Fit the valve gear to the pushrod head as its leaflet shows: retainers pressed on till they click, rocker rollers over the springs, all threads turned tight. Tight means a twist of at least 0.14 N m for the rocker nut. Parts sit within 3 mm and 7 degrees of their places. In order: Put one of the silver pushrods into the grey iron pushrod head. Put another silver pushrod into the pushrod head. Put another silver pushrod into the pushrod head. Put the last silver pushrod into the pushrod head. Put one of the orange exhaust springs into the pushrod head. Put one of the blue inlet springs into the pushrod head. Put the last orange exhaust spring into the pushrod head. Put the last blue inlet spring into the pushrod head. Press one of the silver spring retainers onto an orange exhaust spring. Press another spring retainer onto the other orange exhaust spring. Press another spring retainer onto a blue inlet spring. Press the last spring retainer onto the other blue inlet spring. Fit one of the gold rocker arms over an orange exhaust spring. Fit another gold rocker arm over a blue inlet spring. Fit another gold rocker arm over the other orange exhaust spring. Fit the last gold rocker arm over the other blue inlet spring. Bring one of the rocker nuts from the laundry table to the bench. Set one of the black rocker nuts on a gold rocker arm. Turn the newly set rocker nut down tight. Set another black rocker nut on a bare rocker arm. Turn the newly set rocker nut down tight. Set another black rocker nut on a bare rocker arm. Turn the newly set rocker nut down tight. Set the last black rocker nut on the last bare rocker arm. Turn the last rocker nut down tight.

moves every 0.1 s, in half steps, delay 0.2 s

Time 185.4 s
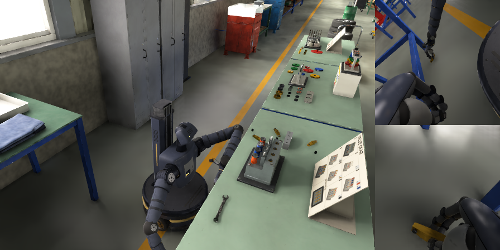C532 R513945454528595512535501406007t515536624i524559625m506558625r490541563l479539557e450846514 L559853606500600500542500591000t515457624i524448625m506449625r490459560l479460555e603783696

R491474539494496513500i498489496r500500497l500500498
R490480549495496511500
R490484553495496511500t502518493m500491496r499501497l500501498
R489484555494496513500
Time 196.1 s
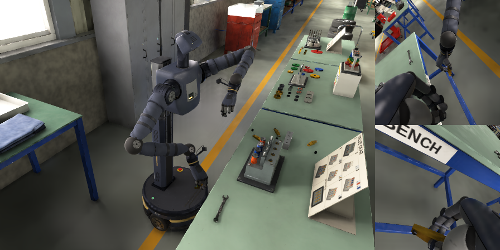C532 R524770530499600500562501421007t514535624i523557625m506558625r490542556l478542551e435699524 L559696606500600500542500591000t515457624i524448625m506449625r490459560l479460555e603628697

R500462500e500460500 L500460502e500460500
R500460500e500458500 L500460502e500460500
R500456500e500458500 L500458500e500458500
R500456500e500458500 L500458500e500458500
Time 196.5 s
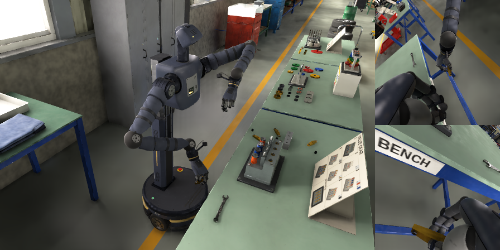C532 R524761530499600500562501421007t514535624i523557625m506558625r490542556l478542551e435690524 L559687606500600500542500591000t515457624i524448625m506449625r490459560l479460555e603619697

R500458500e500458500 L500458500e500458500
R500460500e500458500 L500460500e500458500
R500458502e500458500 L500458500e500458500
R500456502e500458500 L500456500e500458500
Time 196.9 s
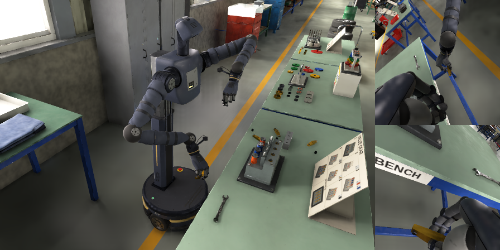C532 R524752530499600500562501421007t514535624i523557625m506558625r490542556l478542551e435680524 L559677606500600500542500591000t515457624i524448625m506449625r490459560l479460555e603610697

R500458500e500458500 L500458500e500458500
R500460500e500458500 L500460500e500458500
R500458500t503518493e500458500 L500458500e500458500
R500456500e498458500 L498456502e500458500
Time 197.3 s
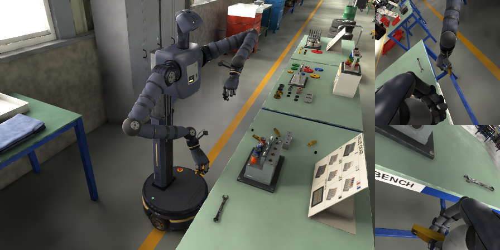C532 R524742530499600500562501421007t514535624i523557625m506558625r490542556l478542551e435671524 L559668606500600500542500591000t515457624i524448625m506449625r490459560l479460555e603600697

R498456500e498458500 L500458502e500458500
R498460500e500460500 L500462500e500460500
R500466500e502464500 L500466500e500464498
R502474500e502468502 L500472500e502466496
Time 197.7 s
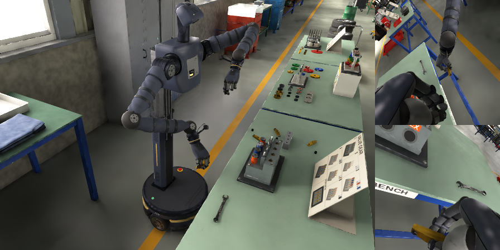C532 R524733530499600500562501421007t514535624i523557625m506557625r490542556l478542551e435661524 L559659606500600500542500591000t515457624i524448625m506449625r490459560l479460555e603591697

R500480500e502474502 L500480500e502472496
R500486500e500484502 L500486500e500484498
R500490502e500494500 Le500494500
L500496500
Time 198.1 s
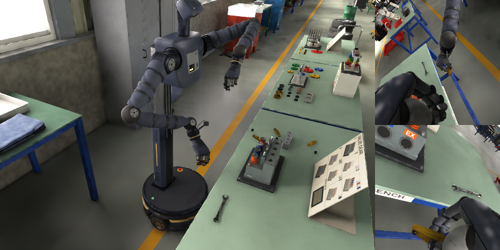C532 R524728530499600500562501421007t514535624i523557625m506557625r490542556l478542551e436654524 L559653606500600500542500591000t515457624i524448625m506449625r490459560l479460555e603584696

R500498500
hold
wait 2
R500498500 B504500498
B514500492
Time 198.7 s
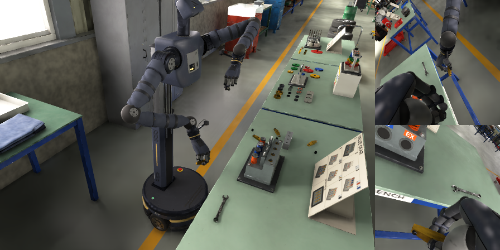C532 R524727530499600500562501421007t514535624i523557625m506557625r490542556l478542551e436654524 L559653606500600500542500591000t515457624i524448625m506449625r490459560l479460555e603583696

B528500485
B542499478
B551499472
B555498471
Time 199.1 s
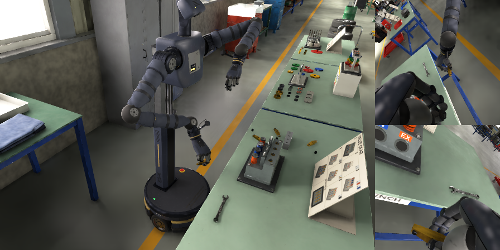C532 R526726527500600500560500420007t514535624i523557625m506557625r490542556l478542551e438654522 L562652602501600500544500590000t515457624i524448625m506449625r490459560l479460555e610583690

R500500498 B555498471
B551499474
B542499480
B529499485
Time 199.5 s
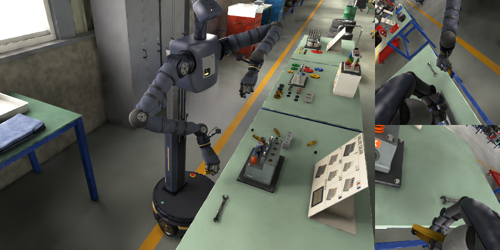C532 R536727509499600501552501415007t514535624i523557625m506557625r490542556l478542551e447653513 L580653580500600501552500586000t515457624i524448625m506449625r490459560l479460555e633583666

B514500493
hold
Rt504518494
hold
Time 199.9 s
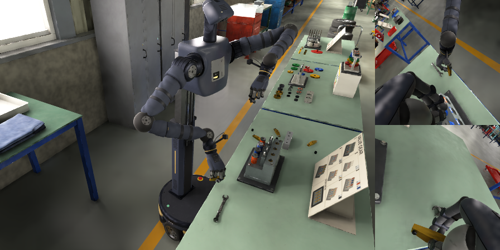C532 R541727499499600501548501412007t514535624i523557625m506557625r490542556l478542551e452653508 L589653568500600501556500583000t515457624i524448625m506449625r490459560l479460555e645583651

hold
hold
R504502497
hold
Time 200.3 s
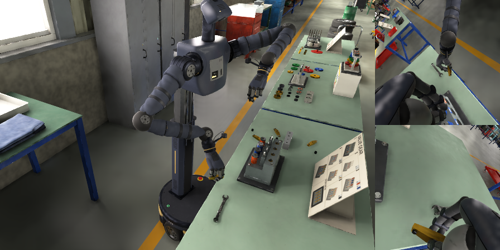C532 R540727500500600500548501413007t515535624i523557625m506557625r490542556l478542551e452653508 L587652570500600500556500583000t515457624i524448625m506449625r490459560l479460555e645583652

hold
L498498504
L500500500
R513500492500502496500
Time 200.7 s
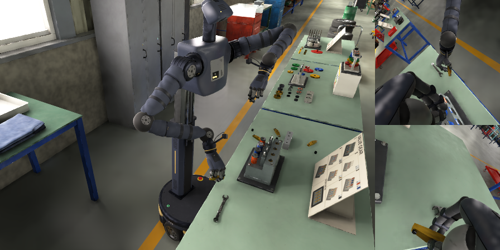C532 R541727500499600501548501413007t515535624i523557625m506557625r490542556l478542551e453654508 L588653569500600500556500583000t515457624i524448625m506449625r490459560l479460555e645583652

R530498481503504492500
R548496473505504489500
R559496465504504486500
R565496461504506484500
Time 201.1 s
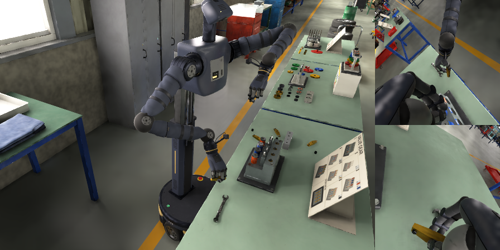C532 R544727498502600501547500412007t515535624i523557625m506557625r490542556l478542551e454655508 L588653569500600500556500583000t515457624i524448625m506449625r490459560l479460555e645583652

R567496462506508483500
R567496462506506483500
R567496460504506482500e541520497
R565496461502506482500t502518494e543520497
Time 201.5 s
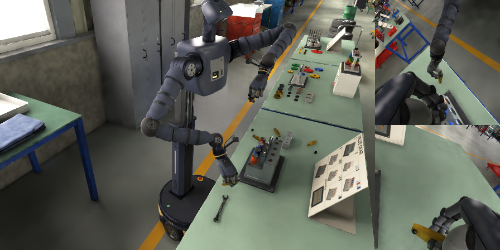C532 R558726490514599505543499410007t515535624i523557625m506557625r490542556l478542551e461661508 L588653569500600500556500583000t515457624i524448625m506449625r490459560l479460555e645583652

R563498463502506482500e542522501
R556504466504506484500
R548514473504506486500
R530526483
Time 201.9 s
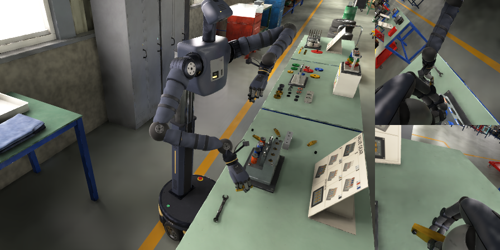C532 R574726481527596507539496408007t515535624i523557625m506557625r490542556l478542551e471666508 L588653569500600500556500583000t515457624i524448625m506449625r490459560l479460555e645583652

R511530493
R500530500498500498500
R498528502
R498520502
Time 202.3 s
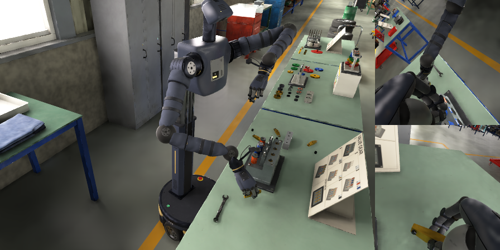C532 R581731477533594508536496407007t515535624i523557625m506557625r490542556l478542551e478670510 L588653569500600500556500583000t515457624i524448625m506449625r490459560l479460555e645583652

R500512500
R500510500
R500510500
R500506500
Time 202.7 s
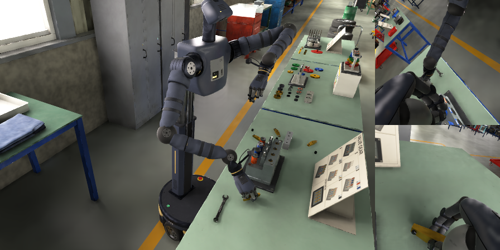C532 R581736477534594508536495407007t515535624i523557625m506557625r490542556l478542551e478672511 L588653569500600500556500583000t515457624i524448625m506449625r490459560l479460555e645583652

R500502500
hold
hold
Rt501512496i499493497m500495498
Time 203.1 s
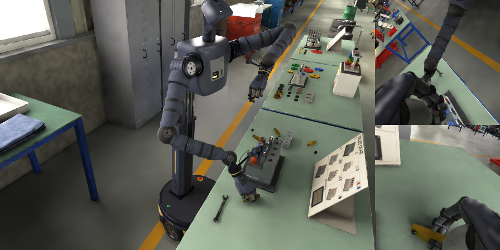C532 R581737477534594508536495407007t515535624i523557625m506557625r490542556l478542551e479673512 L588653569500600500556500583000t515457624i524448625m506449625r490459560l479460555e645583652

Rt500503499i500498499m500499499
Rt500499500i500501500m500501500
Rt500498500i500503500m500502500
Rt500497500i500504500m500503500
Rt500495500i500506500m500505500r500500501l500500501
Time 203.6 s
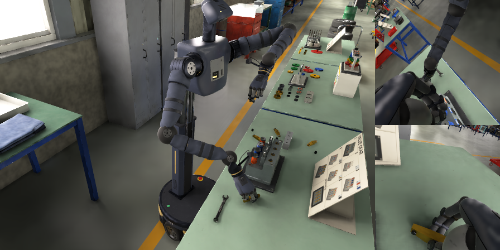C532 R581737477534594508536495407009t514534624i523558625m506558625r490542556l478542551e479673512 L588653569500600500556500583000t515457624i524448625m506449625r490459560l479460555e645583652

Rt500487499i500513500m500514500r500500503l500498504
Rt501480500i500520501m500521501r500499504l501497504
Rt501475500i500526501m500526501r500498507l500499504
Rt500473500i500527500m500527500r500499504l500500502
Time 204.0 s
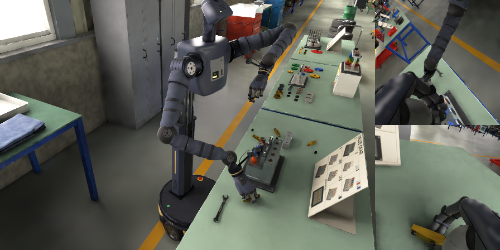C532 R581737477534594508536495407022t514528624i523565625m506564625r490542557l478541552e479673512 L588653569500600500556500583000t515457624i524448625m506449625r490459560l479460555e645583652

Rt500475498i501525498m500526499r500500504l500500502
Rt500483498r500500502
Rr500500502l501500502
Rr500500502
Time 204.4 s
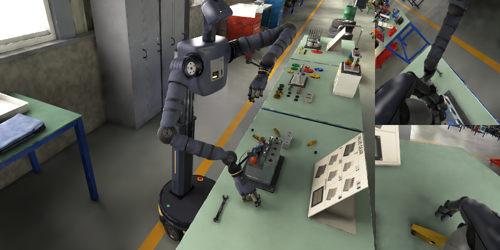C532 R581737477534594508536495407086t515497624i523598626m506597626r490541563l478540556e479673512 L588653569500600500556500583000t515457624i524448625m506449625r490459560l479460555e645583652

Rt500499500r500500502l500500502
Rr500499501
hold
Rl501500501
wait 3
